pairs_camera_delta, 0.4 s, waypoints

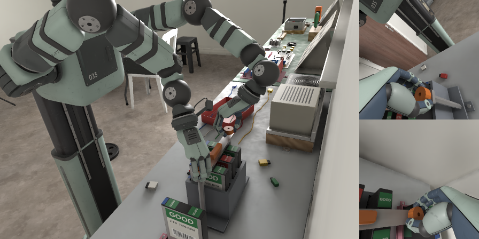R 53 129 684, 10 85 51, 32 46 -83, 21, tips 13 24 104, 18 57 105, 3 59 105, -11 54 103. L 149 31 831, 10 85 51, 99 -10 -1, 22, tips 13 -23 104, 17 -56 105, 3 -57 104, -11 -55 102. Base. Camera 650, -11 -86 -51

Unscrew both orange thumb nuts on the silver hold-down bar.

R: position x=-1 y=+0 z=+0 rotation rx=-2.1 ry=-19.8 rz=-12.0 grip=-16 thumb thumb_x=+1 thumb_y=+18 thumb_z=-6 index index_x=-1 index_y=-13 index_z=-3 middle middle_x=+0 middle_y=-8 middle_z=-2 ring ring_x=+0 ring_y=-2 ring_z=+0 | L: position x=-2 y=-1 z=+0 rotation rx=-2.5 ry=-19.8 rz=-12.1 grip=-16 thumb thumb_x=+2 thumb_y=-18 thumb_z=-7 index index_x=+0 index_y=+10 index_z=-3 middle middle_x=+0 middle_y=+4 middle_z=-1 ring ring_x=+0 ring_y=-1 ring_z=+0 | base forward=+0 left=+0 turn_left=+0.0
